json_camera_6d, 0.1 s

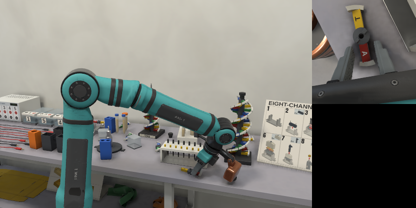R 171 281 1184, -39 79 48, 56 -21 80, 35. Base. Camera 590, -1 -97 -25
{"arm": {"position": [0.171, 0.281, 1.184], "rotation": [-0.733, -0.575, 0.363, 0.560, -0.209, 0.802], "gripper": 0.035}, "base": [0.000, 0.000, 0.000]}

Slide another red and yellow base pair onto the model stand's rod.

{"arm": {"position": [0.171, 0.283, 1.185], "rotation": [-0.734, -0.574, 0.364, 0.561, -0.209, 0.801], "gripper": 0.035}, "base": [0.000, 0.000, 0.000]}
